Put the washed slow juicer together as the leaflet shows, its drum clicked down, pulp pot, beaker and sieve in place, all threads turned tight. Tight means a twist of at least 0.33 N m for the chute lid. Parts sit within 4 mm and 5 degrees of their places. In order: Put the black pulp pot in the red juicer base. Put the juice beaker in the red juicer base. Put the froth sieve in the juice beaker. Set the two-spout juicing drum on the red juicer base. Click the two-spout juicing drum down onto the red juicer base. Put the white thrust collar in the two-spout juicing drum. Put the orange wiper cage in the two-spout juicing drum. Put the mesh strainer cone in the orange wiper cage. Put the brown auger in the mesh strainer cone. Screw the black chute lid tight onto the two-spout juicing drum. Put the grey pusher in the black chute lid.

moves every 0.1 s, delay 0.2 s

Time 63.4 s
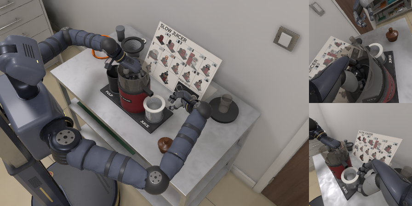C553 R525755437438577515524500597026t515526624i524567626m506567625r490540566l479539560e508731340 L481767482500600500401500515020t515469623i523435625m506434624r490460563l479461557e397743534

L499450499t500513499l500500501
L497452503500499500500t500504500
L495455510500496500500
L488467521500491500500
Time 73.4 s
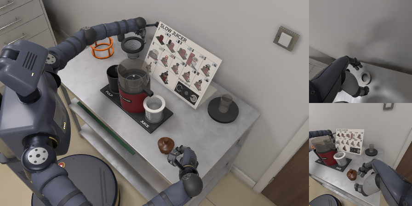C553 R526755374450577540563500577026t515526624i524567626m506567625r490540566l479539560e469731294 L488805603500600500507500400060t515491624i523416625m506416625r490459566l479461560e421745537

L500505500t500496500i500505500m500505500
Lt500496500i500505500m500505500
Lt500496500i500505500m500505500
Lt500496500i500505500m500505500
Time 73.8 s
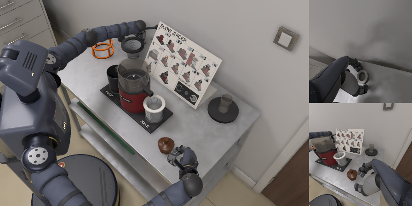C553 R526755374450577540563500577026t515526624i524567626m506567625r490540566l479539560e469731294 L488809603500600500507500400050t515486624i523421625m506421625r490459566l479461560e422747536

Lt500496500i500505500m500505500
Lt500496500i500505500m500505500
Lt500501500i500505500m501505500
Lt500497500i500501500m500501500l500500499
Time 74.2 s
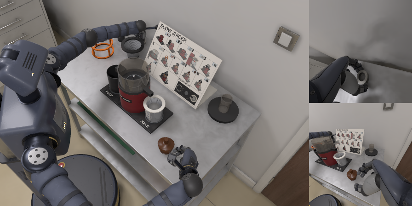C553 R526755374450577540563500577026t515526624i524567626m506567625r490540566l479539560e469731294 L488809603500600500507500400041t515483624i523427625m506427625r490459566l479461560e422747536

Lt500491499i500502499m500502499r500500498l500500498
Lt501484497i500504499m500504498r500500497l501500497
L500499500t501484497i499506499m500506498
L500490500t501485498i499508499m500508498r500500497l501499497
L500478500t501486498r500500497
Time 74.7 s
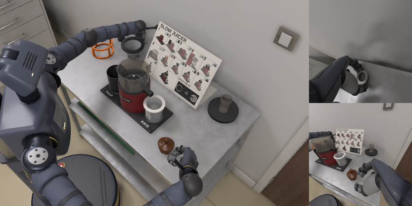C553 R526755374450577540563500577026t515526624i524567626m506567625r490540566l479539560e469731294 L488809603500600500507500400038t515481624i524429625m506428625r490459564l479461558e422747536

L500467500i499508498l500500498
L499460500r499500497l500500498
L499456500499500500500
L498455500499501500500r500499497l500499498
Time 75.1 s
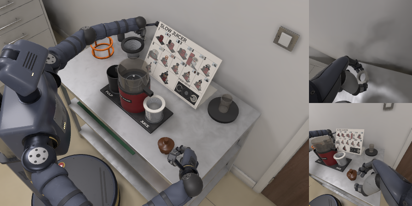C553 R526755374450577540563500577026t515526624i524567626m506567625r490540566l479539560e469731294 L488801603500600501507501400037t515481624i524430626m506429625r491459561l479460555e420744537

L496453498500504500500
L492451497500507501500e483482508
L488450496500510501500t502485497r500499498l500499498e478479509
L485450495500513500500e474482509
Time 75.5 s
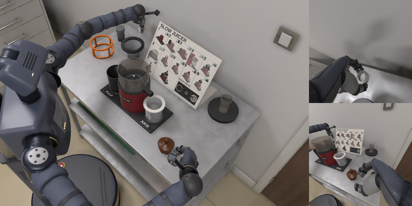C553 R526755374450577540563500577026t515526624i524567626m506567625r490540566l479539560e469731294 L488784603500600500506500400037t515481624i524430625m506429625r490459558l479460553e416737540

L483450494499515500500
L483451492499516500500r499499499
L484453486499517500500
L486458479500518500500
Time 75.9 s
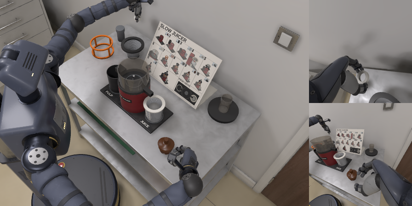C553 R526755374450577540563500577026t515526624i524567626m506567625r490540566l479539560e469731294 L481759600500600500486500401037t516481624i524430625m506429625r490458556l478459551e406730544

L490465471500519500500
L493473464499518500500
L497483456499518500500
L500490451499518500500
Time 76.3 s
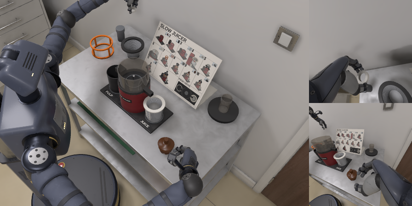C553 R526755374450577540563500577026t515526624i524567626m506567625r490540566l479539560e469731294 L475741592500600501460501408037t516481624i524429625m506429625r490457556l478458551e395725545

L503496448499517500500
L504499447499516500500
L505501446499515500500
L505501447499515500500
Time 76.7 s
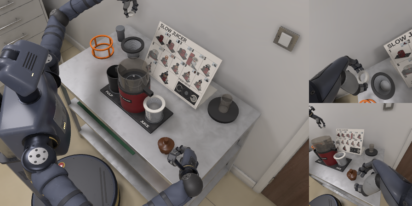C553 R526755374450577540563500577026t515526624i524567626m506567625r490540566l479539560e469731294 L475736571500600501438501422037t516481624i524429625m506429625r490457556l478458551e388724545

L505500447499516500500
L504500446499516500500
L504501446499515500500
L505501447499515500500e512500500
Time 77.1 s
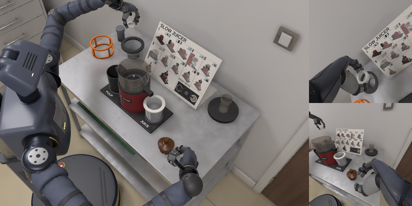C553 R526755374450577540563500577026t515526624i524567626m506567625r490540566l479539560e469731294 L477736548500600501421501439037t516481624i524429625m506429625r490457556l478458551e386724545

L505500447499516501500e516500500
Re501499500 L504500447499516501500e519500499
L504500447499516500500
L504499447499516500500
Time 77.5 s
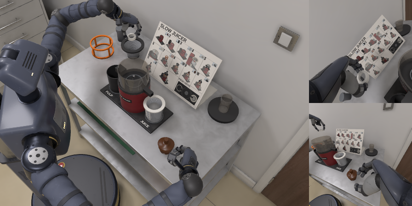C553 R526755374450577540563500577026t515526624i524567626m506567625r490540566l479539560e469730294 L479736528500600501410501456037t516481624i524429625m506429625r490457556l478458551e391724545

L504500447499516500500
L504500448499515500500
L504500451499514500500
L503501457500513500500
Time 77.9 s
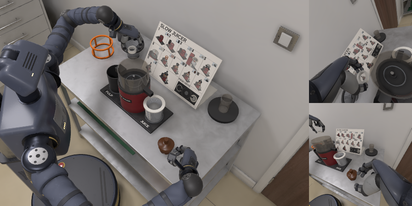C553 R526755374450577540563500577026t515526624i524567626m506567625r490540566l479539560e469731294 L481736502500600500402500482037t516481624i524429625m506429625r490457556l478458551e403725544

L502507471500509500500t500485497
L501512485499504500500e505502498
L499510494e498502501
Le497499501
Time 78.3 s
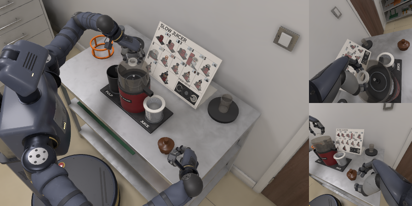C553 R526755374450577540563500577026t515526624i524567626m506567625r490540566l479539560e469731294 L482736485500600501400500499037t516481624i524429625m506429625r490457556l478458551e415726541

hold
L501499500500501500500
hold
hold
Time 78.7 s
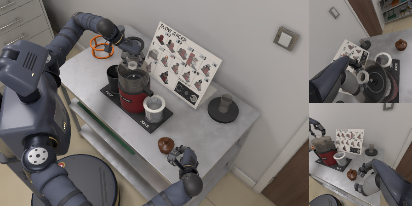C553 R526755374450577540563500577026t515526624i524567626m506567625r490540566l479539560e469731294 L482739482500600500400500501037t515481624i524430625m506429625r490457556l478458551e414726542

L499510500501500500500
L499520500
L500527500501499500500
L500529500502499499500
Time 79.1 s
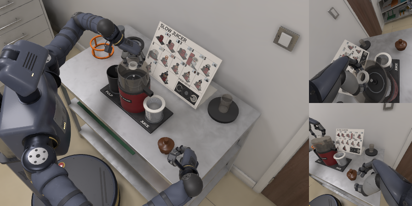C553 R526755374450577540563500577026t515526624i524567626m506567625r490540566l479539560e469731294 L482741482500600500400500502037t515481624i524430625m506429625r490457556l478458551e414727542

L500531500
L500530500
L499527500
L499522500
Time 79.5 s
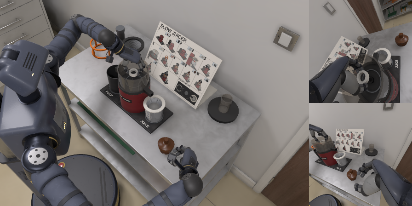C553 R526755374450577540563500577026t515526624i524567626m506567625r490540566l479539560e469731294 L482753482500600502400500501037t515481624i524430625m506429625r490457556l478458551e411731543

L500517500
L500513499
L500510500
L500509500
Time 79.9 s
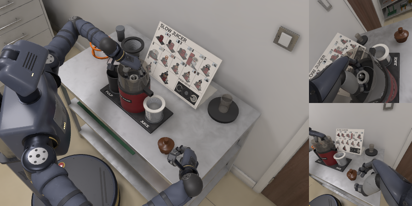C553 R526755374450577540563500577026t515526624i524567626m506567625r490540566l479539560e469731294 L482763482500600502400500501037t515481624i524430625m506429625r490457556l478458551e408734543

L500506500
hold
hold
Lt502489498i500505499m500506498
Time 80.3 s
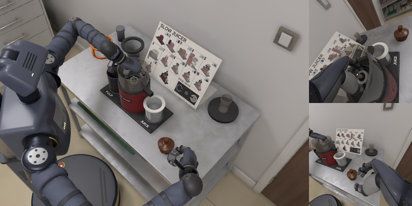C553 R526755374450577540563500577026t515526624i524567626m506567625r490540566l479539560e469731294 L482767482501600502400501501037t515481624i524430625m506429625r490457556l478458551e407735543

L499502500t501496500i500502500m500502500
Lt500501500i500499500m500499500
Lt500502500i500498500m500498500
L500502500t500503500i500496500m500497500
Lt500505500i500496500m500496500
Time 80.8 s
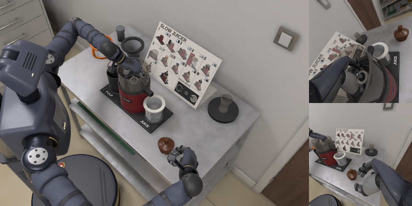C553 R526755374450577540563500577026t515526624i524567626m506567625r490540566l479539560e469731294 L482767482501600502400501501038t515481624i524429625m506429626r490457556l478458551e407735543

Lt500506500i500492500m500492500r500500503l500500503
Lt500507500i500492500r500501504l500501503
Li499492500m500493499r500502507l501502506
R500500499 L500500501t501505500r500501504l500501503
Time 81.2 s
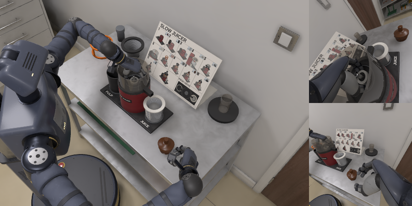C553 R526755374450577540563500577026t515526624i524567626m506567625r490540566l479539560e469731294 L482767482501600502400501501046t515485624i524423625m506424625r490458557l478459552e407735543

R498497493 L500491501m500494500r500499504l500500503
R495494485 L501479501t501505501i500495500r500500502l500500502
R491490476 L500467499t500500501i501500501m500500501r500500502
R488487468 L499460499t500496500i501503500m500503500
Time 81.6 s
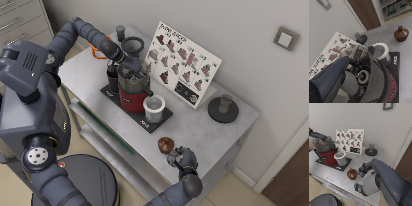C553 R525755372450577540563500577026t515526624i524567626m506567625r490540566l479539560e468731293 L482764483501600502400501501057t515489624i523418625m506417625r490458563l478460557e407734543

R486486463 L500457499m500504500r500501501l501500501
R485485461 L500456500r500501501e516484496
R485484460 L500458500i500501500e515482496
R486484460 L500460500r500500501l500501501
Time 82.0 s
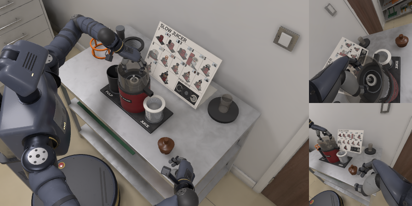C553 R521750360451577541564500577026t515526624i524567626m506567625r490540566l479539560e461729286 L482749482501600502400501501053t515487624i524420625m506419625r490459565l478460558e412730542

R487485464 L500468500
R489488469 L500477500
R492490477 L501488500
R495493485
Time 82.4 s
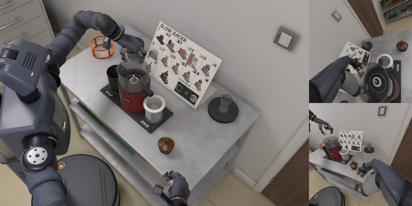C553 R514743341451577541564500577026t515526624i524567626m506567625r490540566l479539560e452726280 L482731482501600502400501501050t515486624i524421625m506421625r490460566l478461560e418724540

R497497492
hold
hold
hold
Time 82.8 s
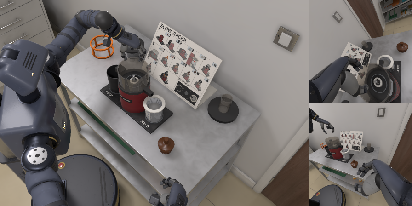C553 R512740335450577541563500577026t515526624i524567626m506567625r490540566l479539560e448725278 L482729482501600502400501501050t515486624i524421625m506421625r490460566l478461560e420722540

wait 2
B500500506
B500500517
B500500530
R500499502 L499500502 B500500541
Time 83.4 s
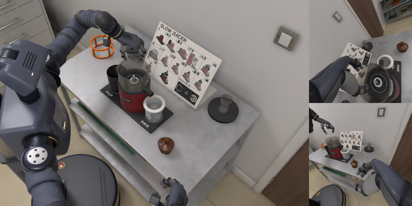C553 R512740335450577540563500577026t515526624i524567626m506567625r490540566l479539560e449725279 L482730482501600502400501501050t515486624i524421625m506421625r490460566l478461560e419722540

R500499503 B500500551
L499500501 B500500560
R500500501 L499500501 B500500568
B500500573
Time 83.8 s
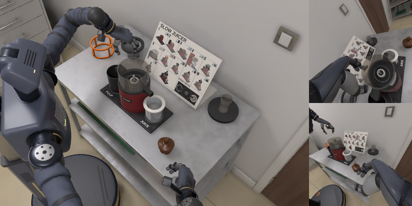C553 R519740352446577534554500584026t515526624i524567626m506567625r490540566l479539560e463725287 L472730494500600503401500489050t515486624i524421625m506421625r490460566l478461560e403722543

R500500501 B500500576
L499500500 B500500577
B500500577
B500500574
